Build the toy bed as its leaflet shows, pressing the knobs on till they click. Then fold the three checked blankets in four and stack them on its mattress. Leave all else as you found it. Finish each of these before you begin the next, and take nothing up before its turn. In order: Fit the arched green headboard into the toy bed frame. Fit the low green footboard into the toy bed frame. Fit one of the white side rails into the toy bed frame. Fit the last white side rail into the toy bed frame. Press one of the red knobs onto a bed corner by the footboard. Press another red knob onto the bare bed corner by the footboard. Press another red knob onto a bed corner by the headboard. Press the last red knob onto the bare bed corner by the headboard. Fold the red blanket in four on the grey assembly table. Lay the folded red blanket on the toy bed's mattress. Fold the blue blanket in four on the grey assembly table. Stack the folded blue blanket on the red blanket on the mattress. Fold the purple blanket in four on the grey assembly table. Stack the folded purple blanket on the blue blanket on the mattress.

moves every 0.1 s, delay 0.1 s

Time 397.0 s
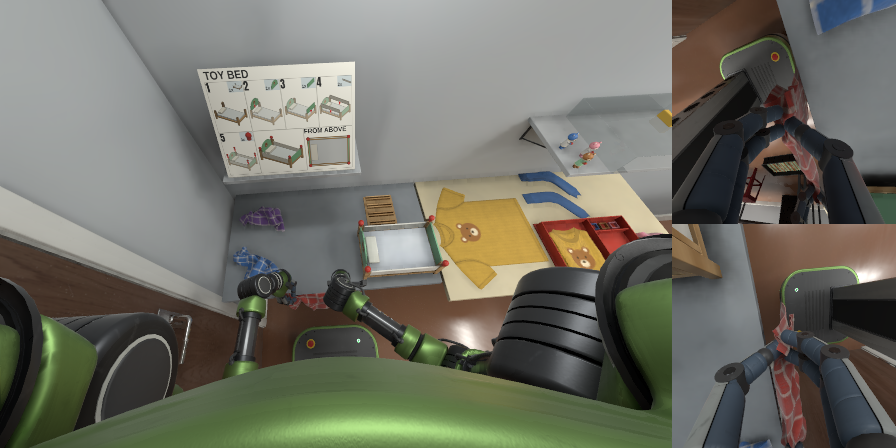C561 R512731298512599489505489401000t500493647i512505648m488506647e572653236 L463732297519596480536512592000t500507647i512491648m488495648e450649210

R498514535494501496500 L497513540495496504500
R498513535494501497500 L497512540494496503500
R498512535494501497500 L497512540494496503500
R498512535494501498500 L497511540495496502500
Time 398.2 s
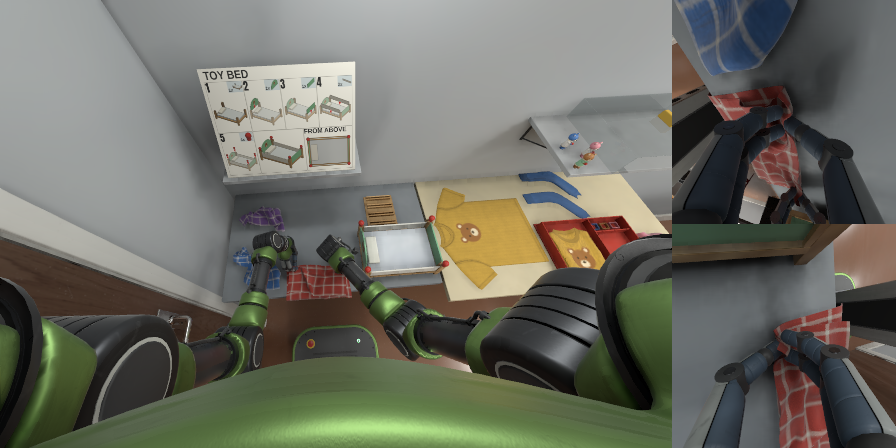C561 R510743327518595473501473404000t500493647i512505648m488506647e548653260 L460743329516594469526527593000t500507647i512491648m488495647e448654250

R501500501
L500499500
hold
hold
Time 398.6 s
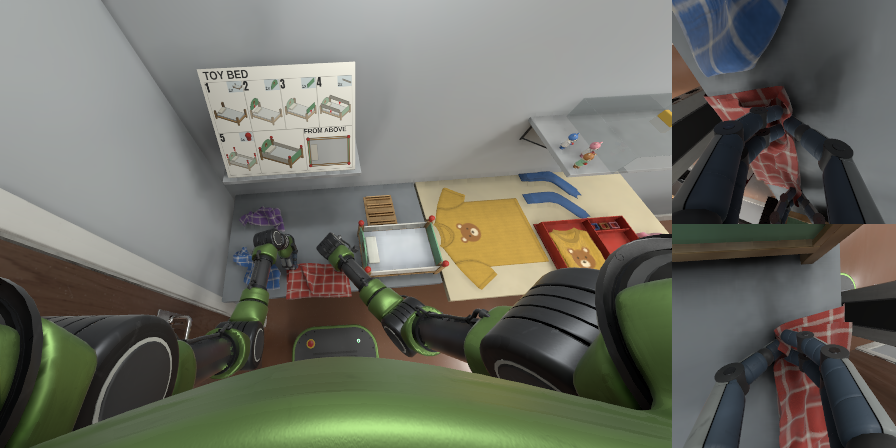C561 R510743328518595473501473404000t500493647i512505648m488506647e547652261 L460743331515594468526527593000t500507647i512491648m488495647e448654252

hold
hold
hold
hold
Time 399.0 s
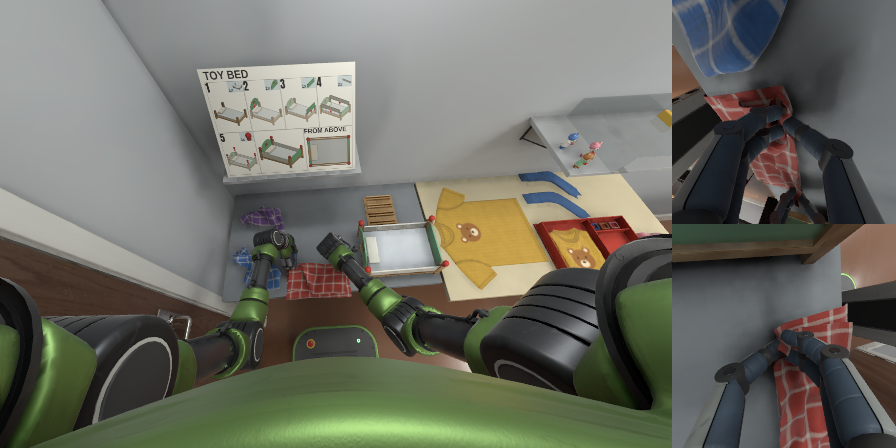C561 R510743328518595473501473404000t500493647i512505648m488506647e547652262 L460743331515594468526527593000t500507647i512491648m488495647e448654252

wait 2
L500500503
L500500506
L500500508
L499500508
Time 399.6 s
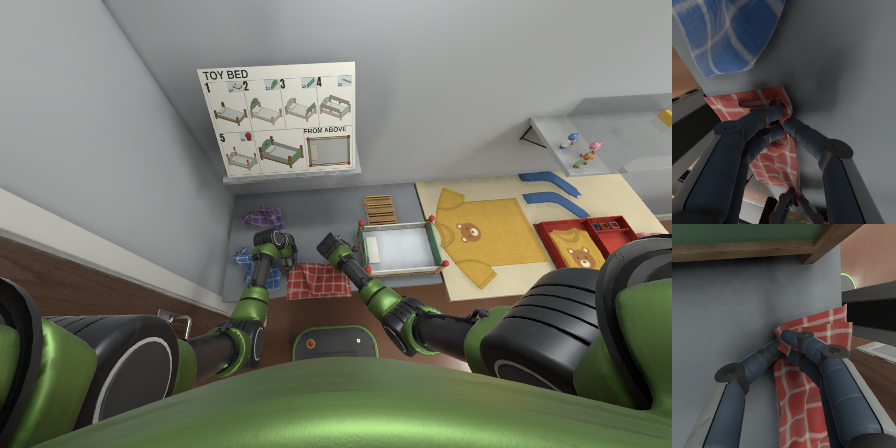C561 R510743328518595474501473404000t500493647i512505648m488506647e547652262 L460743332515594468526527593000t500507647i512491648m488495647e448654253

hold
L499500503
hold
hold
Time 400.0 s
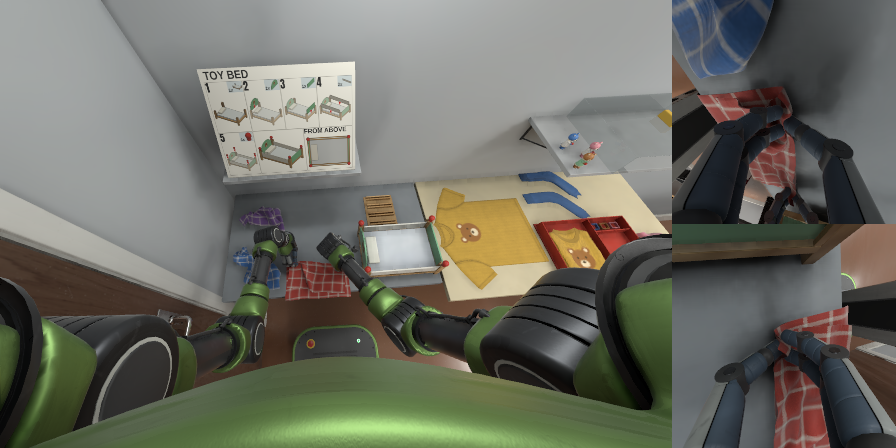C561 R510743328518595474501473404000t500493647i512505648m488506647e547652261 L460743333515594468526527593000t500507647i512491648m488495647e448653255

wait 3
R501497499501500500500t500525486m500482491 L500498500501499500500t500475486i500520490m500518490
R500495499502500500500t500517490i500489493m500489493 L500496500t500487492i500510494m500507495
R500491498505499500500t500501496i500502497m500502497 L500494500502499500500t500510498i500490498m500487499
R500488497507499501500t500490499i500511499m500511499 L500492500503500500500t500526499i500477499m500473500
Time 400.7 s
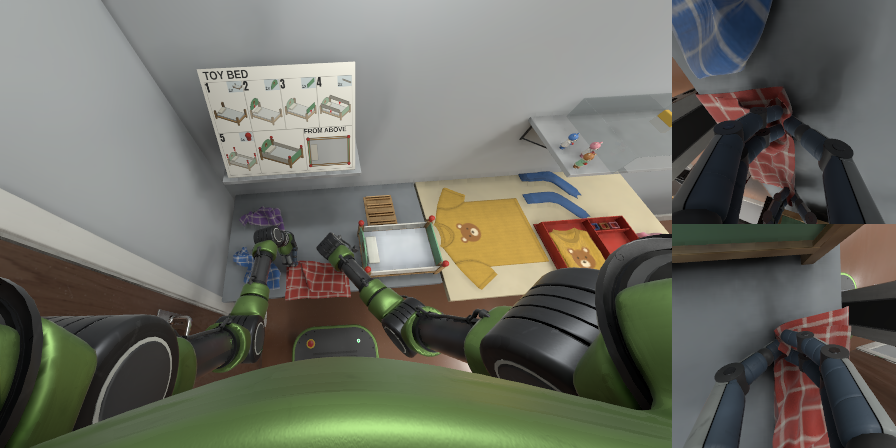C561 R510742328518595474501474404000t500493647i512505648m488506647e548653261 L460743334516594469525527593000t500507647i512491648m488494647e448653255

R500486493509498503500t500487500i500513500m500512500 L500490500503500500500t500530500i500473500m500471500
R498486490511498505500t500487501i500513501m500513501 L500489499503500500500t500522500i500480500m500479500
R498489486512498506500t500494500i500506500m500506501 L500488499503501500500t500509500i500491500
R497493484512499506500t500499500i500501500m500501500 L500488499504501500500i500498500m500497500
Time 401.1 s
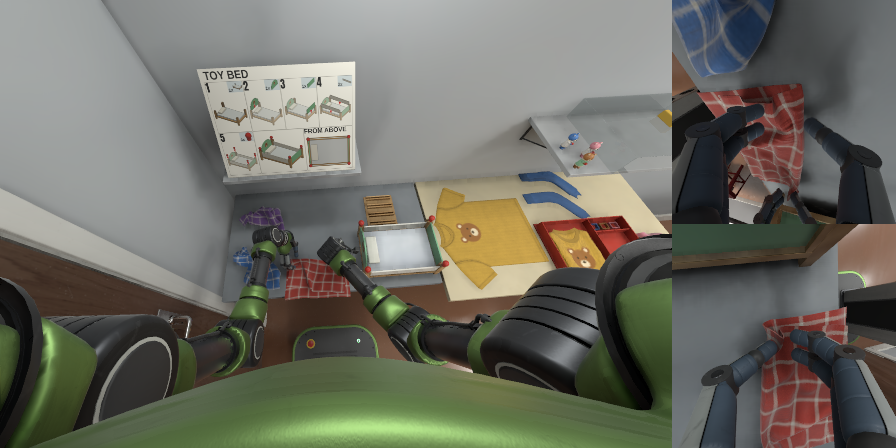C561 R510739327516597482503482402018t500482646i512517647m488517646e552654255 L460741334516595472525524594049t500534646i512468647m488468647e448653252

R497499482512499506500m500499500 L500488500504501500500
R497503482511499505500 L500488499504501501500
R497506482510499505500 L499488499504502501500
R496507483509499505500 L499488499504502501500
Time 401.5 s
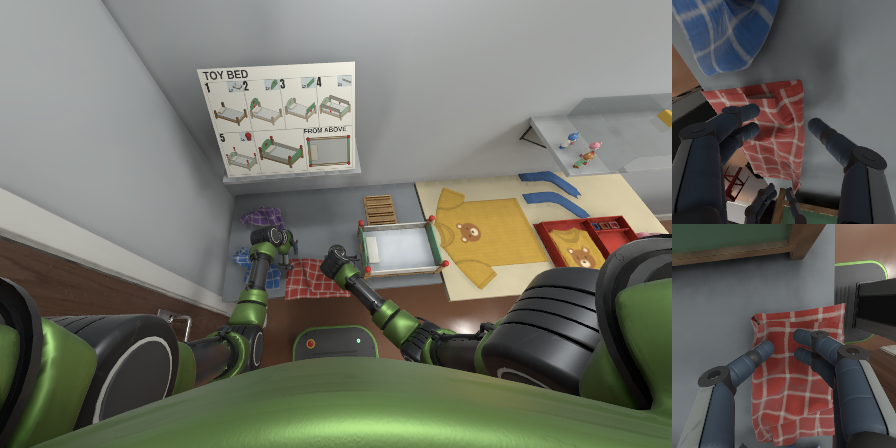C561 R509738323510599495505495400020t500481645i512518647m488518646e558654247 L459737335515596475526520594053t500536646i512466647m488465647e448654249

R497510484508499504500 L499488500504502501500
R497512486507499504500 L499489499504502501500
R499513490 L499490499
R499513493 L500490500503501501500
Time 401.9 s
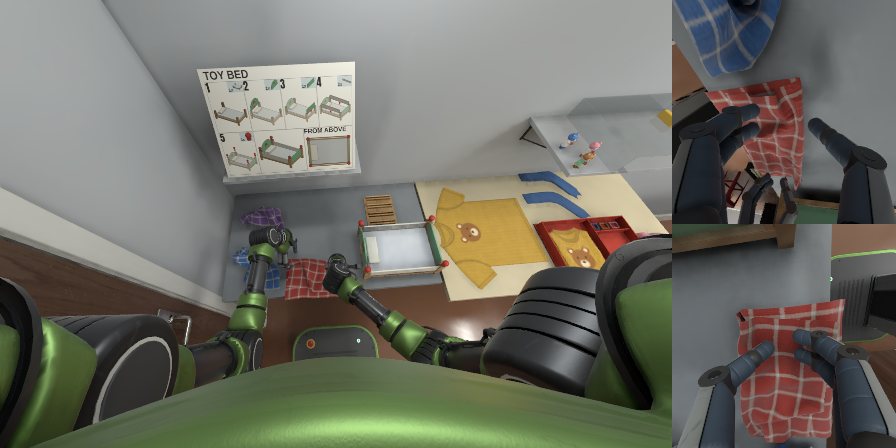C561 R507741318506600504506504400020t500481645i512518647m488518646e563654243 L459734335514597479528517595053t500536646i512466647m488465647e448654246

R500510497 L500492500
R500508498 L500494500502501500500
hold
L500498499
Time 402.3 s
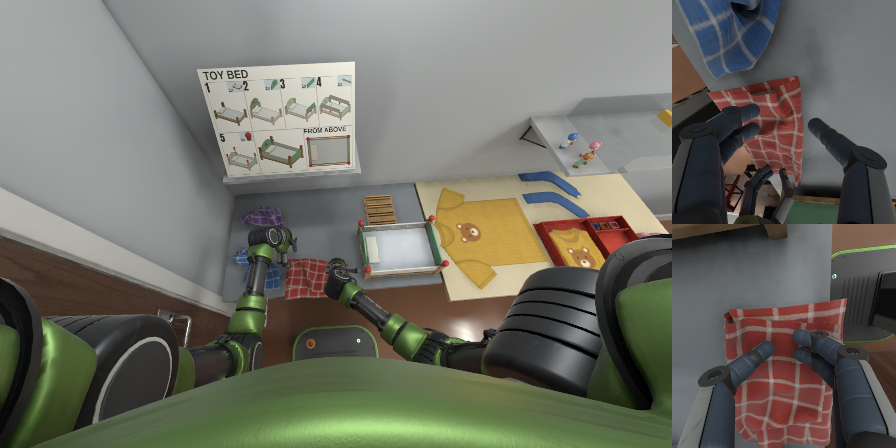C561 R507744317505600506506506400020t500481645i512518647m488518646e563654242 L459731335513597481529514595053t500536646i512466647m488465647e448654245

hold
hold
R500500501
R500500503
R500500505
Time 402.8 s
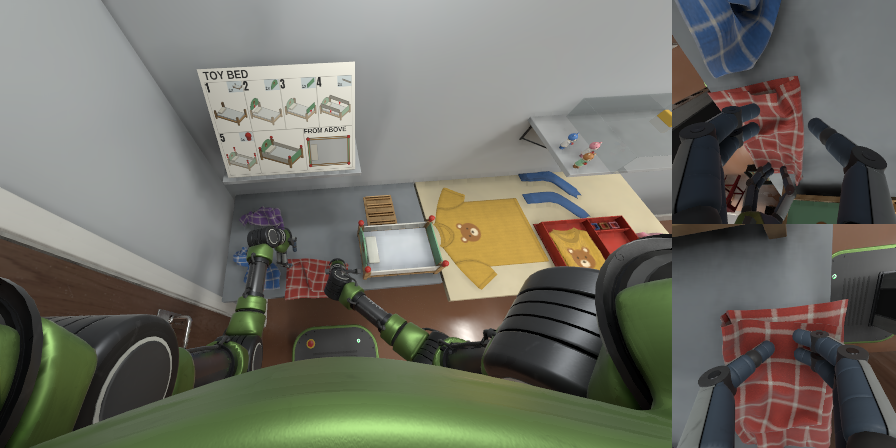C561 R507745317505600506506506400020t500481645i512518647m488518646e563654242 L459731335513597482529514595053t500536646i512466647m488465647e448654244

R500500507
R500499508
R500499510
R499499510
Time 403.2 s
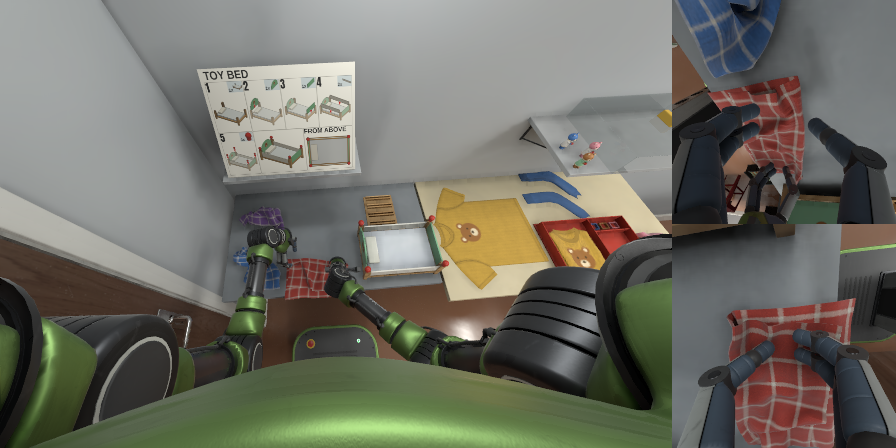C561 R507745319505600506506506400020t500481645i512518647m488518646e562654243 L459731335513597482529514595053t500536646i512466647m488465647e448654244

R499500511
R499500510
R500500509
R500500506
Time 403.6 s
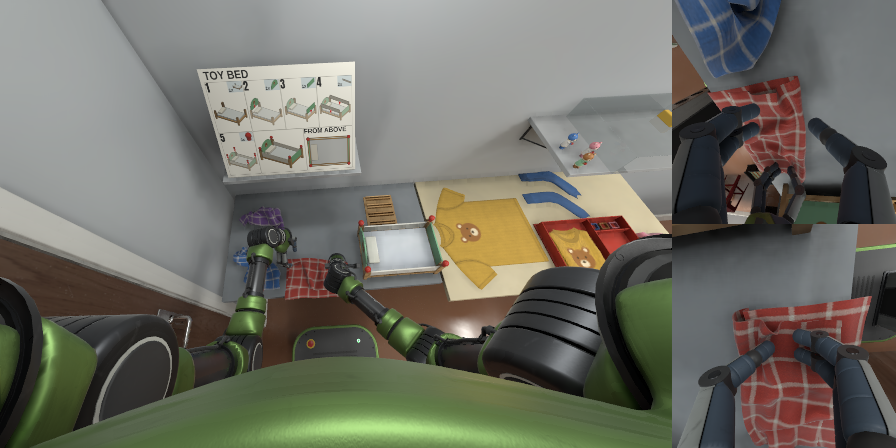C561 R507745322505600506506506400020t500481645i512518647m488518646e560654245 L459731335513597482529514595053t500536646i512466647m488465647e448654244

R500499504
hold
hold
hold
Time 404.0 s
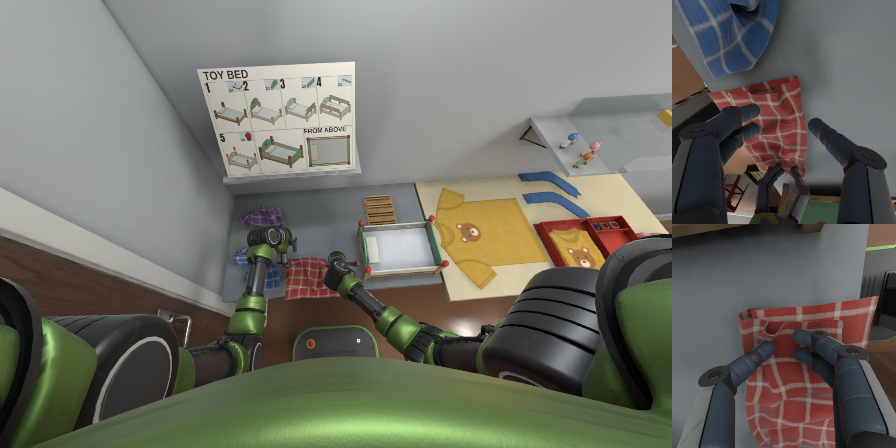C561 R507745324505600506506506400020t500481645i512518647m488518646e559654246 L459731335513597482529514595053t500536646i512466647m488465647e448654244

R500500500
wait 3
R500499500 L500499499
R500494500e499495501 L500494499e500495500
R500486500e500487501 L500486499e500487500
R500476499e500479500 L500476499e500479499
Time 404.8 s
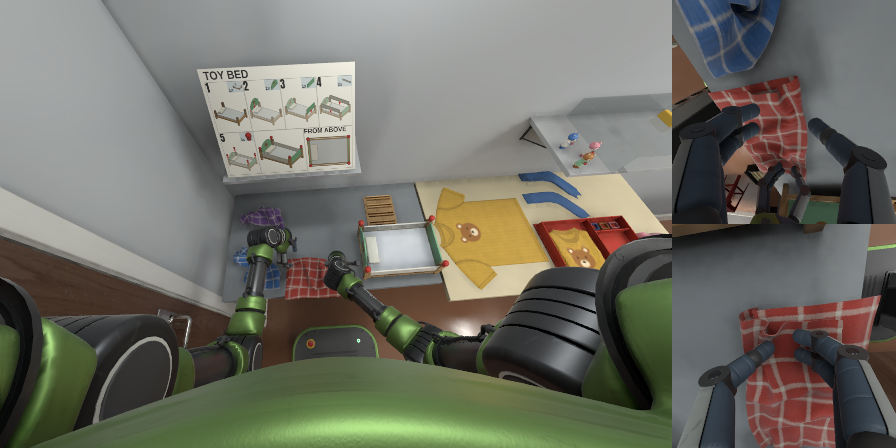C561 R507745324505600506506506400020t500481645i512518647m488518646e559654246 L459731335513597482529514595053t500536646i512466647m488465647e448654244

R501469499e501474499 L500469499e500474499
R501467498e501472499 L500466499e500472499
R501468499e501471499 L501468499e500471500
R501474499e499471501 L501473499e500471501
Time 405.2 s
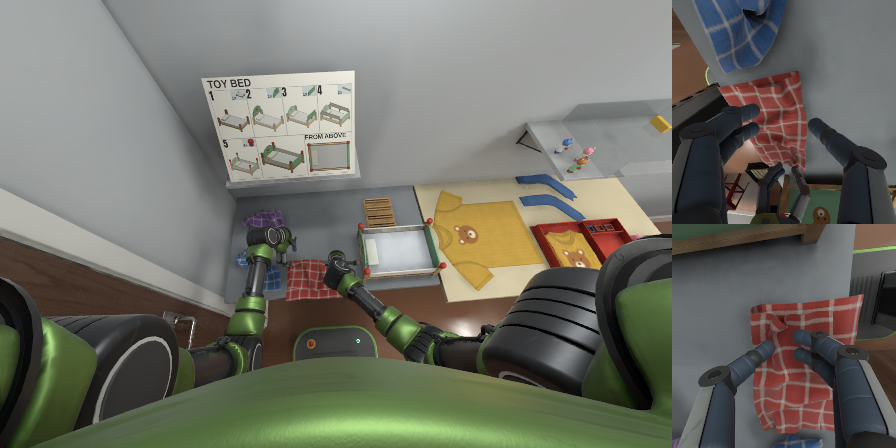C563 R503745317505600506505506400020t500481645i512518647m488518646e555655238 L455730329513597482531514594053t500536646i512466647m488465647e443655238

R500483499e498477503 Le500477502
hold
L500497499
hold
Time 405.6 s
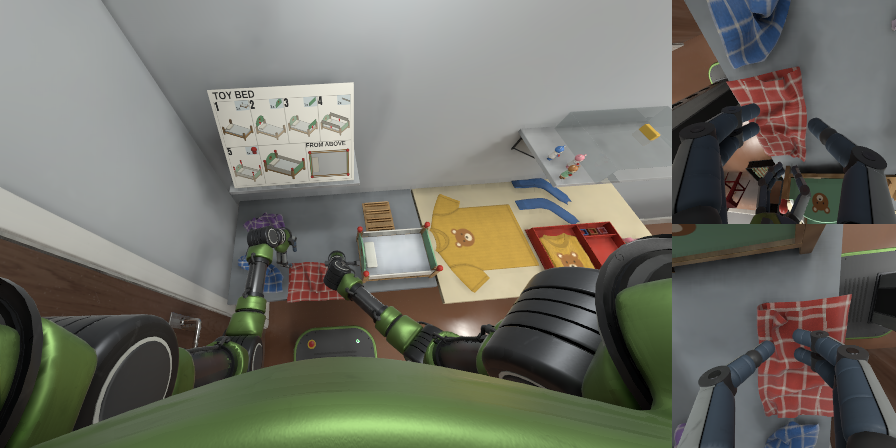C562 R501742326505600506507506400020t500481645i512518647m488518646e554651248 L453727337513597482529514595053t500536646i512466647m488465647e443651246

hold
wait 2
R500498498500503500500t500492500i500508500m500508500 L500499497500502501500t500498500i500502500m500502500
R500498496499507501500t500486500i500514500m500514500 L500500496500506501500t500491498i500507499m500507499
R500497494498512502500 L499501493500510501500t500496499i500503499m500503499
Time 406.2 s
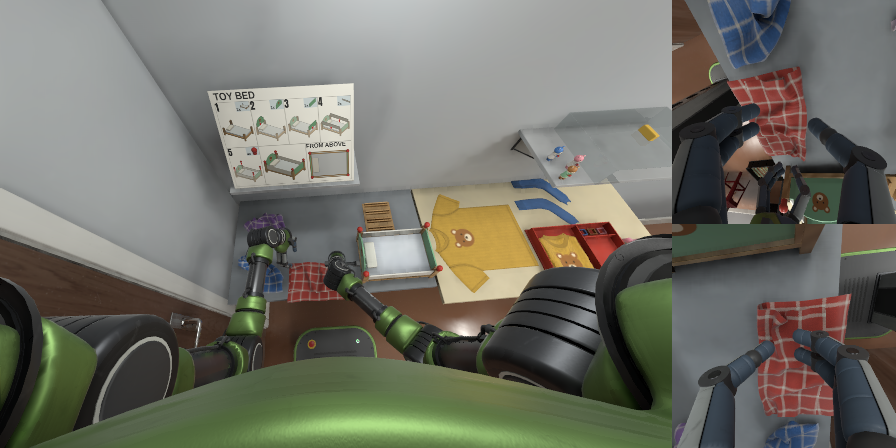C562 R501742326505600506506506400022t500480646i512519647m488519646e554651248 L453728337513597482529514595053t500536646i512466647m488465647e443651246

R500496492497516503500m500508500 L499502490500514501500t500488497i500509498m500509498
R499495490496519504500 L499502487499518501500t500503501i500498501m500499501
R499495488495521505500 L499502486499521502500m500498501
R499495487495523505500 L499502485499522502500i500496501
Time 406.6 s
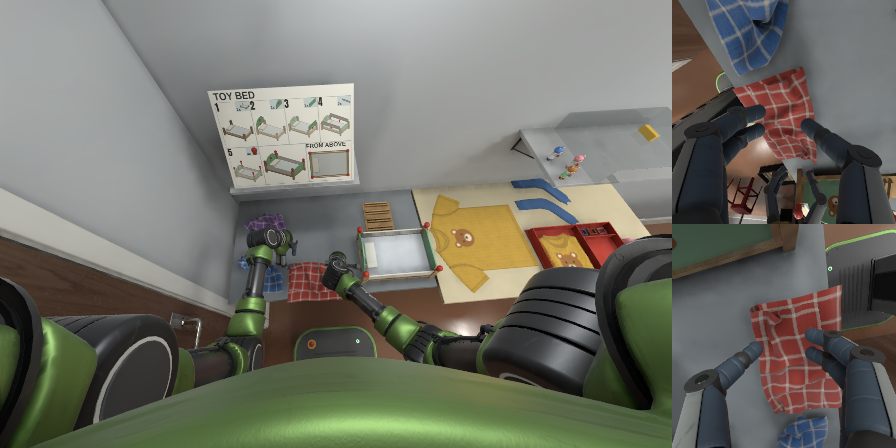C562 R501741324503600503492503400047t500467646i512531647m488531646e554651248 L453729334509598480541514590037t500527644i512472645m488472645e443651245

R500495486496524505500 L499503484500522502500
R500495486496525505500 L499503484500522502500
R500495486496525506500 L499503484500523502500
R499495486497524506500 L499502484500523502500
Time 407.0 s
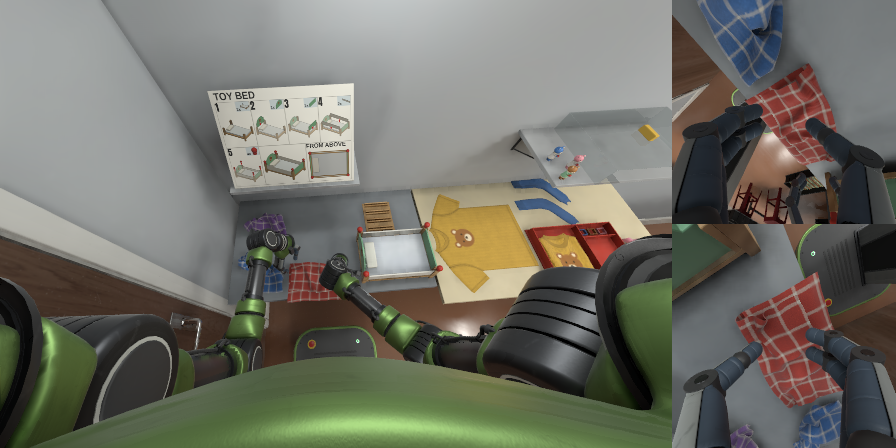C562 R501740320497600498468498405047t500467646i512532647m488531646e554651248 L452730330502598478560516578047t500533646i512469647m488469647e443651244

R499495486497524507500 L499503484500523502500
R499495486498524507500 L498503484500523502500
R500495486498524507500 L499503484500523502500
R500495486499524507500 L499503484500523502500
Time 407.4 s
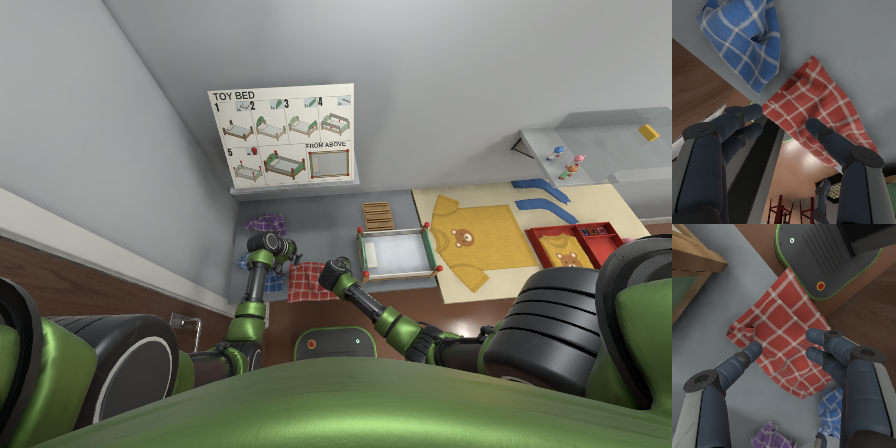C562 R500738316489599497445491417047t500467646i512532647m488531646e555651247 L452731325494598479577518561047t500533646i512469647m488469647e443651242

R500495486499524507500 L499503483500522502500
R500496486499524506500 L498503483500522502500
R501497487499524506500 L498503483500522502500
R503500488498524505500 L499503484501523502500
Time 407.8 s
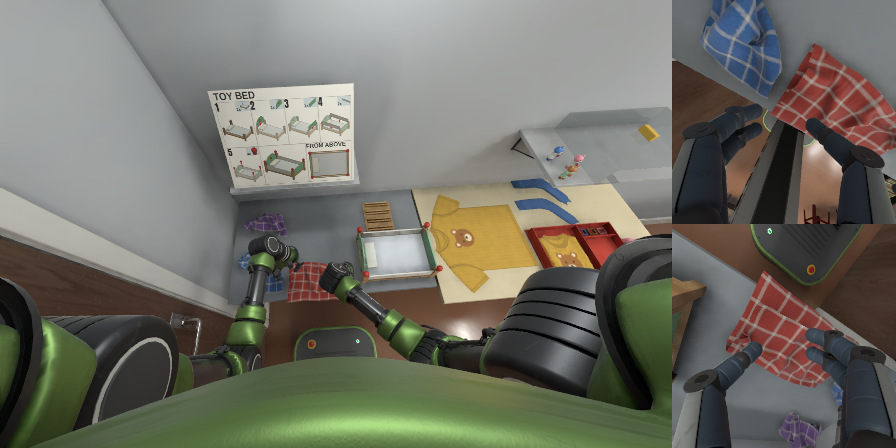C562 R500737312481598500426486434047t500467646i512532647m488531646e557651245 L451732320487597481589519541047t500533646i512469647m488469647e443651240

R504502489496524505500 L499504484501523503500
R505504491495523505500 L500505485501523504500
R506505491495523505500 L501506485501522505500
R506505491495524505500 L501507485501522506500
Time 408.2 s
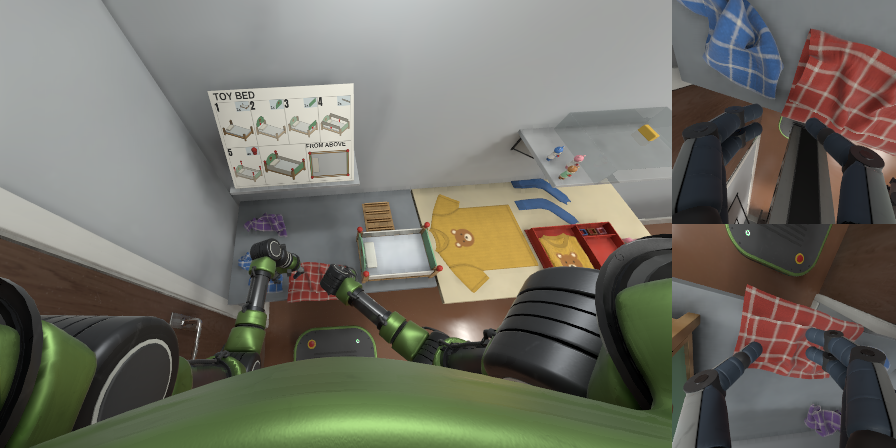C562 R501737309476597502413480455047t500467646i512532647m488531646e558651245 L450733316481597486596522519047t500533646i512469647m488469647e443651237

R506505491496524505500 L501507486501522506500
R506505491496524505500 L501507486502522506500
R507506491496524506500 L501508486502522506500
R507506491496524506500 L501508485503522506500
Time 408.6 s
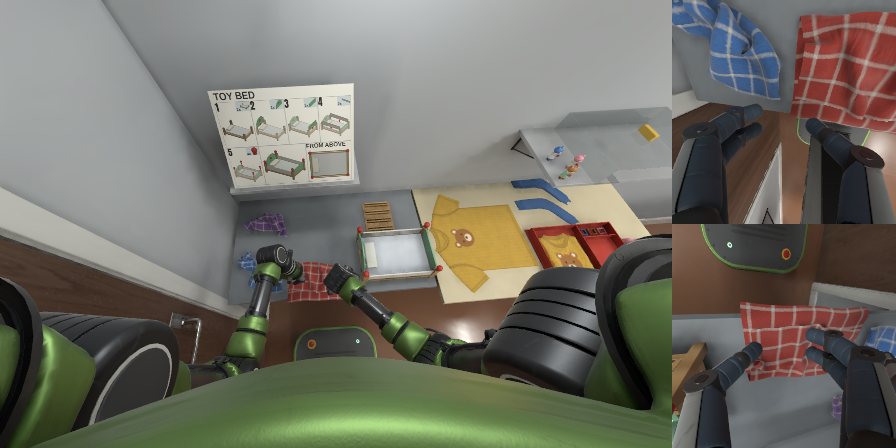C562 R502739307472596504406473479047t500467646i512532647m488531646e559651244 L450735312472596493596528497047t500533646i512469647m488469647e443651234

R507506491497524506500 L501508485503522506500
R506506491498524506500 L501507485504522506500
R506506491498524507500 L501508485504522506500
R506506491498524507500 L501507486504521505500
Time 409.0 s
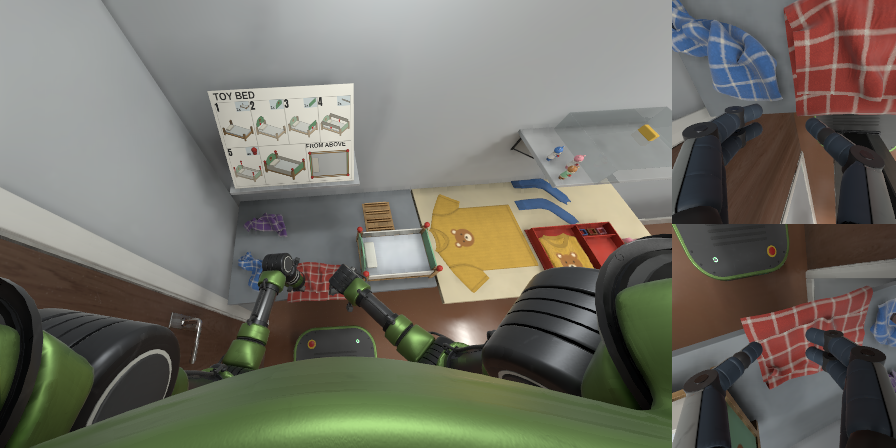C562 R504741304467594509406467505047t500467646i512532647m488531646e560651242 L450738308465594503591534476047t500533646i512469647m488469647e441651230

R507506491499524507500 L501508485504521505500
R507506491499524507500 L501508486505521505500
R506506491500524507500 L501508485505522505500
R506506491500524507500 L500508485505522504500
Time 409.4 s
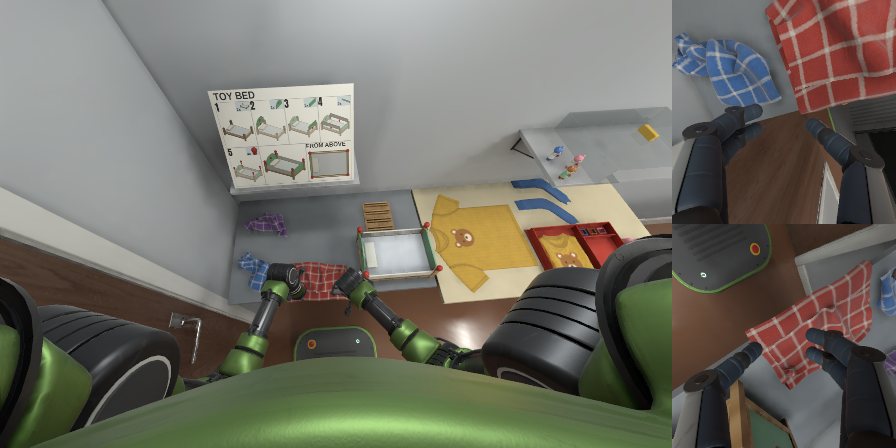C562 R506743302463592516413460529047t500467645i512532647m488531646e563650238 L451740304462591516581541458047t500533646i512469647m488469647e439650225

R506506491501524507500 L500508485505522504500
R505506492501524507500 L500508486506522504500
R506507493502524508500 L500508487506522504500
R505508495502524508500 L500509488506521504500
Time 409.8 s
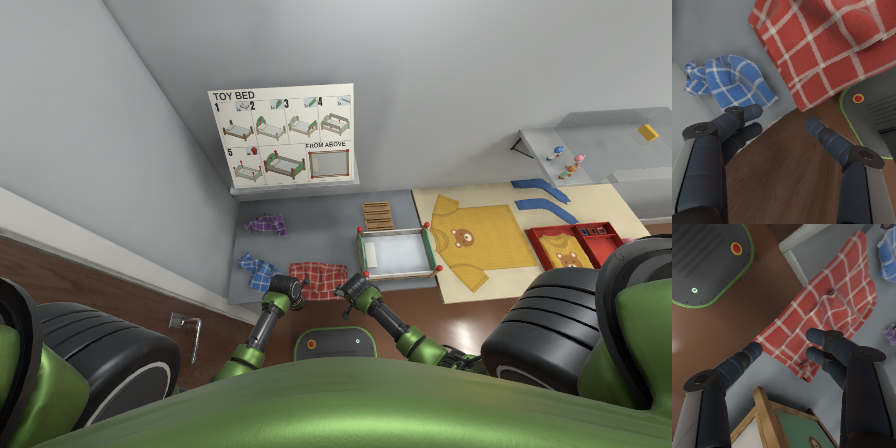C562 R507745300462589526426454549047t500467646i512532647m488531646e566650235 L451743300463588529567547443047t500533646i512469647m488469647e436648220

R505509496503524509500 L500510489506521504500
R505509497504524509500 L500511491507521504500
R504508498505524508500 L499511491507521504500
R505508497505524508500 L500511492507521504500
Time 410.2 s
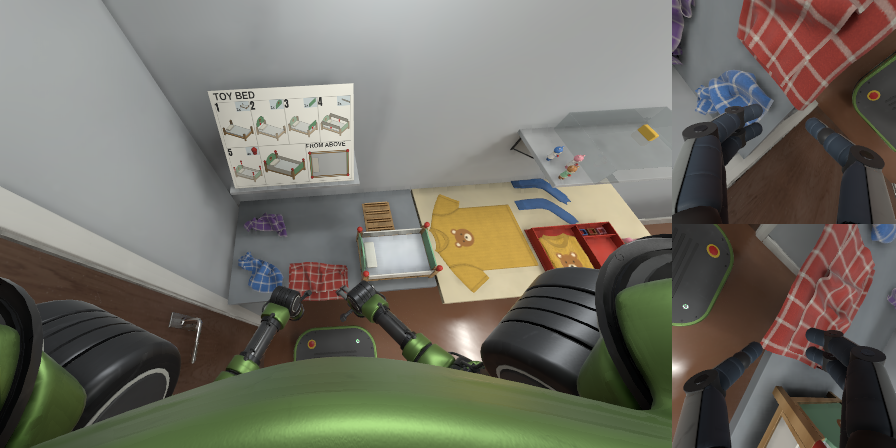C562 R509747299463584538445446564047t500467645i512532647m488532646e568649232 L451746297468584543551554433047t500533646i512469647m488469647e432647215

R504508497505524507500 L500510492507521504500
R504509497506524507500 L500511492507521504500
R504509497506524507500 L499511492507521503500
R503510497507524507500 L499511492508521503500
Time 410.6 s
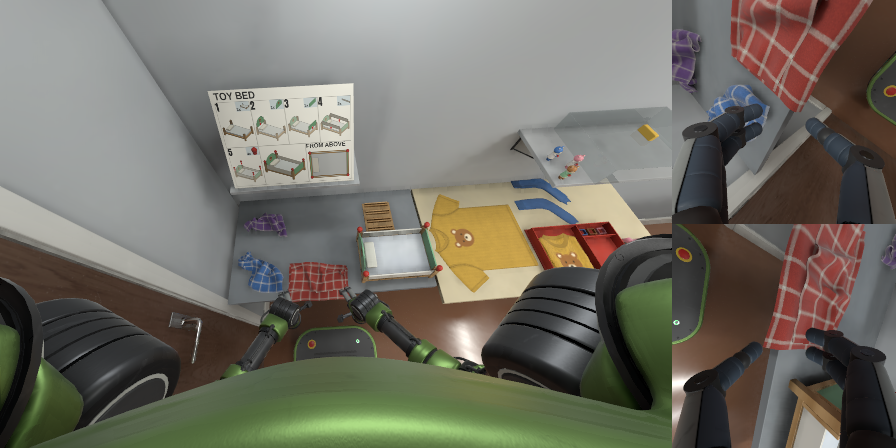C562 R510750299468579552467439573047t500467645i512532647m488532646e571648230 L451749295475579556533561428047t500533646i512469647m488469647e429645213

R503512498507524506500 L499513492508521502500
R502515498506522504500 L499516494507519502500
R501518499505520503500 L499519496506517501500
R499518499504516502500 L499520498504514501500
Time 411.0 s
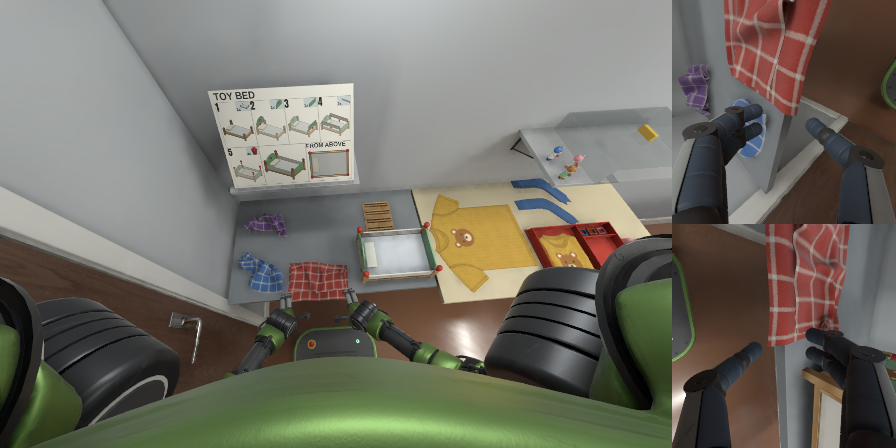C562 R512753299478573565490433573047t500467645i512532647m488532646e574648232 L451753294487574566515567428047t500533646i512469647m488469647e428644210

R499516499503512501500 L500517499503510500500
L500512500502506500500
R500505499501504500500
hold
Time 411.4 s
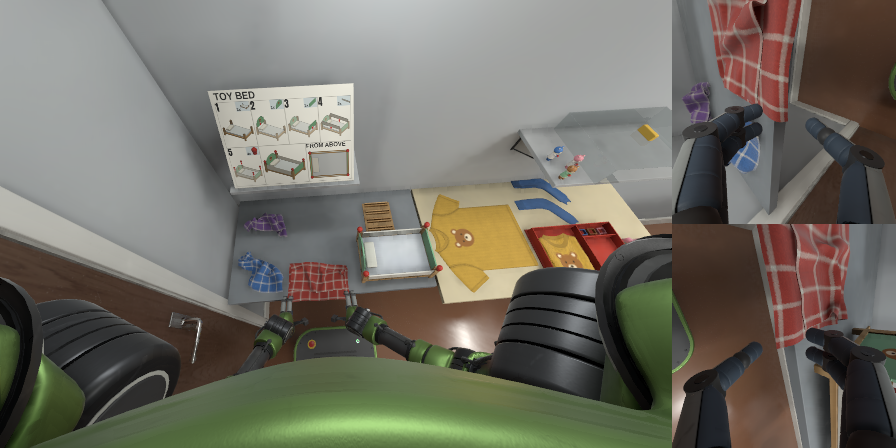C562 R511758299487570570502430571047t500467646i512532647m488532646e572649237 L451758293495571570505570429047t500533646i512469647m488469647e430645210

hold
hold
R500500500
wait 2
R500500501 L500500500
hold
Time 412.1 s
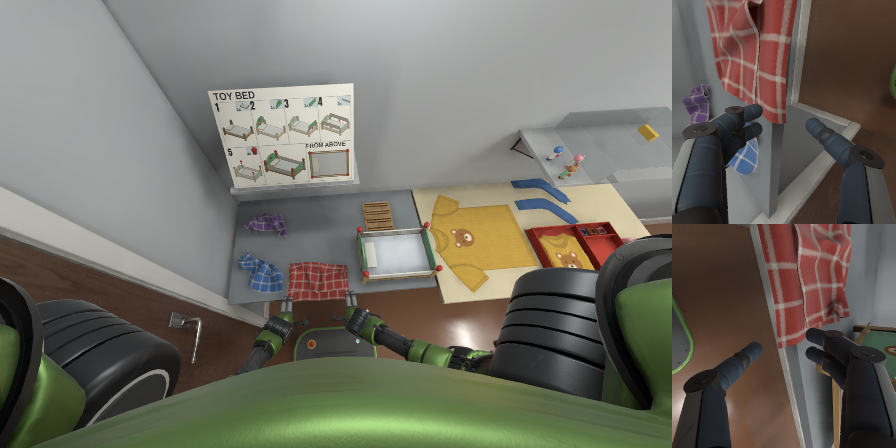C562 R512759298488570570503430571047t500467645i512532647m488532646e572649237 L451759293495571571505571429047t500533646i512469647m488469647e430645211

R500500501 L500501501
hold
L500500500
hold
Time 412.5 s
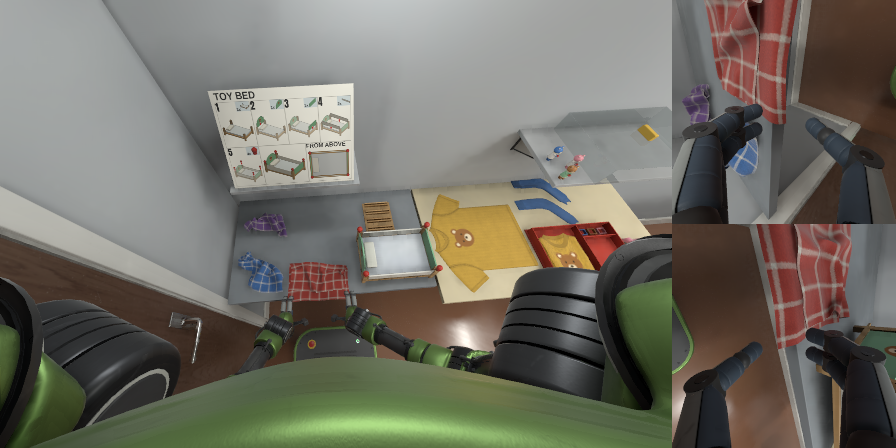C562 R512759299488570570503430571047t500467645i512532647m488532646e572649237 L451759294495571571505571429047t500533646i512469647m488469647e431645211

hold
R500501501 L500501501
R500502503 L499502503
R499503505 L499503506
R499504508 L499504508
R498506510 L500505510
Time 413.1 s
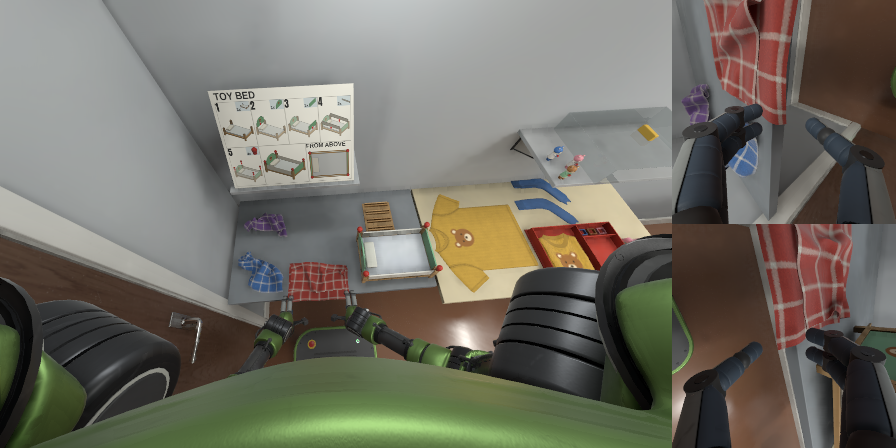C562 R512759300488570570503429571047t500467645i512532647m488532646e571649238 L451760294495571571505571429047t500533646i512469647m488469647e431645212

R498507511 L500506511
R498506512 L500506512
R499504512 L499505512
R499503513 L499503514
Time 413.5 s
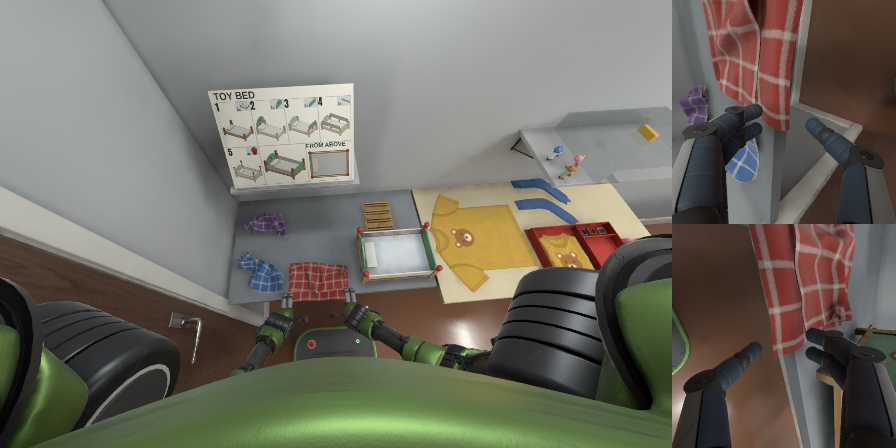C562 R511761303488570570503429571047t500467645i512532647m488532646e567650239 L450761297495571571505571429047t500533646i512469647m488469647e434647214

R500501513 L499501513
R499499512 L499499512
R499496511 L500496510
R500493507 L500493507
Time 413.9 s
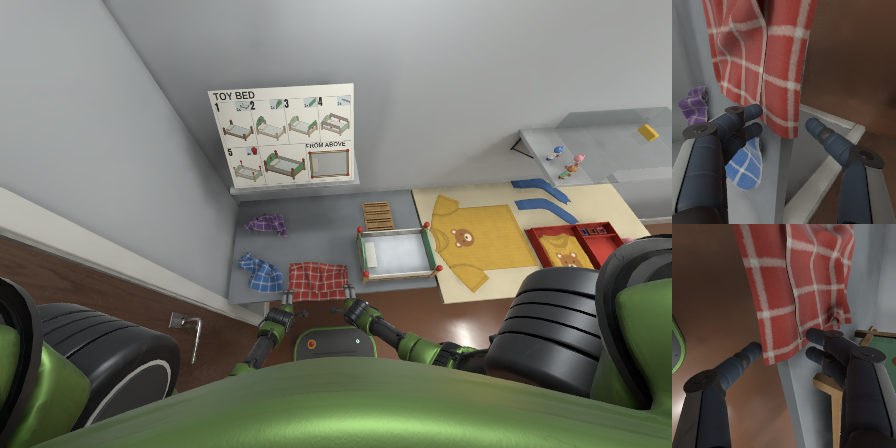C562 R511762307488570570503430571047t500467645i512532647m488532646e565650240 L450762301496571571505571429047t500533646i512469647m488469647e436648217

R500490504 L500489504
R500487501 L500487501
R500486500 L500486500
R500485500 L500486501
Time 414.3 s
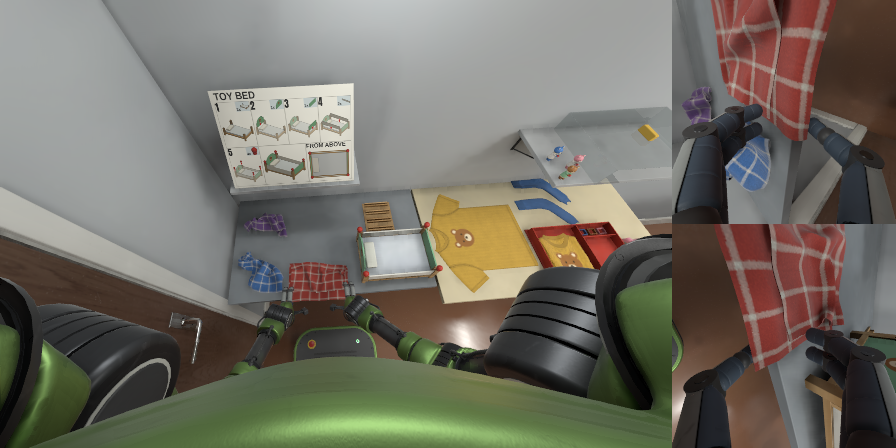C562 R511760308488570570503430571047t500467645i512532647m488532646e565650239 L450760303496571570505571429047t500533646i512469647m488469647e436647216

R500486501 L500486501
R501486502 L500486503
R500487504 L500487504
R500489506 L500489506
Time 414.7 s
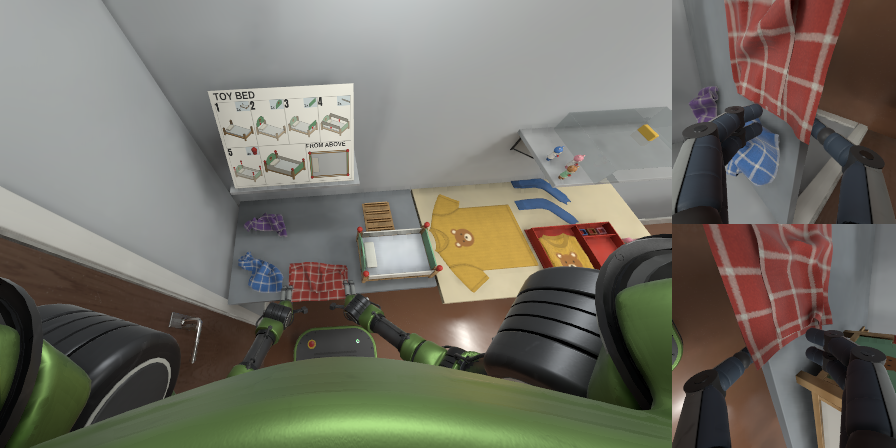C562 R511755309488570570503430571047t500467646i512532647m488532646e567650237 L450755304495571570505571429047t500533646i512469647m488469647e436647214

R499492507 L499492507
R500495507 L499495506
R500497505 L500496506
R499498504 Lt500498500
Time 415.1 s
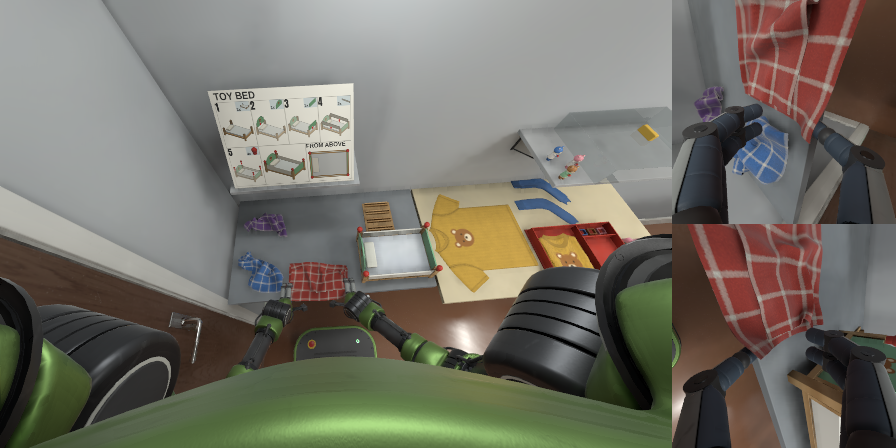C562 R510752311488570570503430571049t500466646i512532647m488532646e567649236 L450753305496571570505570429049t500534646i512469647m488469647e436646213

Rt500503500
R499499503t500504500 L500499503t500495499
hold
Rt500505499 Lt500494499
Rt500506499 Lt500493499
Rt500507499 Lt500492499
R499499502t500507499 L500499502
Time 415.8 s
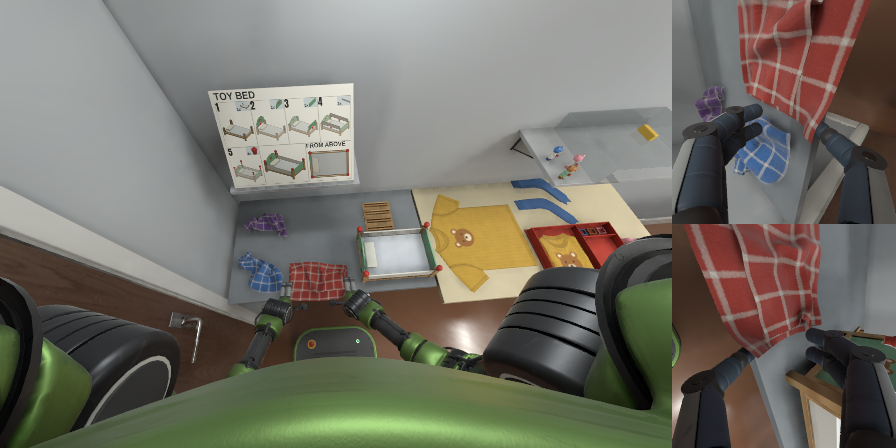C562 R510752311488571570503430571050t500464646i512532647m488532646e567650236 L450752306495571570505570429051t500536646i512469647m488469647e436647214

R499499501t500508499 L500499501t500491499
R499500499 L500500499t500494499
R501501496t500499500 L500501496t500501500
R501500494t500497501 L501500494t500504501
